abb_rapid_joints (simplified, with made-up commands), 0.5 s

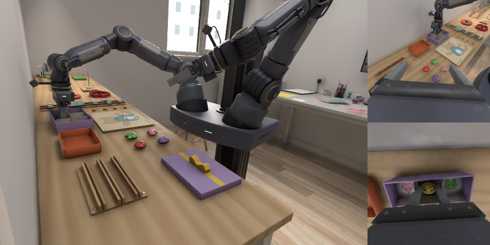R joints 32 53 32 65 130 -66 16, 596 -374 811, 7 -1 -100, -15 -99 0, 39. L joints -14 -2 -11 131 59 33 70, 392 76 1022, 45 -72 -53, -87 -49 -6, 110. Torso joints 451. Base. Camera 869 554 1115, -70 -64 -32, -69 72 7
T_ROB_R: MoveAbsJ [32.1,53.0,32.0,65.4,130.3,-65.8,16.2], v10, fine, tool0;
T_ROB_R: g_MoveTo 39.0;
T_ROB_L: MoveAbsJ [-14.5,-2.3,-10.8,131.1,58.9,32.6,69.7], v10, fine, tool0;
T_ROB_L: g_MoveTo 110.0;
Set_torso [450.6];
Set_base [0.0,0.0,0.0];

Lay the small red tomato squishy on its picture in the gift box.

T_ROB_R: MoveAbsJ [31.1,49.5,33.5,64.4,132.0,-70.4,14.9], v100, fine, tool0;
T_ROB_L: MoveAbsJ [-10.4,-5.0,-14.8,133.0,56.8,35.8,67.4], v100, fine, tool0;
